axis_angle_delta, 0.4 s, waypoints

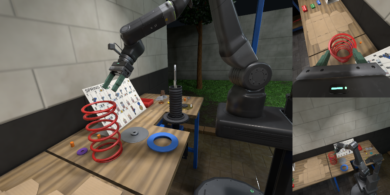R 580 325 297, 23 66 -71, 94 -33 0, 74. Base. Camera 165 751 418, 47 -83 -30, -88 -47 -8

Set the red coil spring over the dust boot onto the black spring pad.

position: 1.7 3.2 -0.8; rotation: 0.69 -0.36 -0.63 0.7
base: 0.0 0.0 0.0
